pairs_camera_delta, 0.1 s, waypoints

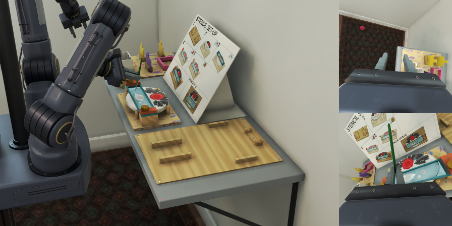R -118 -132 1769, 75 18 63, 23 83 -51, 5. L -381 -345 2108, 9 49 87, 92 -38 12, 45. Base. Camera 838, -1 -88 -47

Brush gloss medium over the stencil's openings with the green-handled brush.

R: position x=-1 y=+4 z=+3 rotation rx=-0.2 ry=-0.3 rz=+0.0 grip=-4 | L: position x=+0 y=+0 z=+0 rotation rx=-0.2 ry=+0.3 rz=+0.1 | base forward=+0 left=+0 turn_left=+0.0
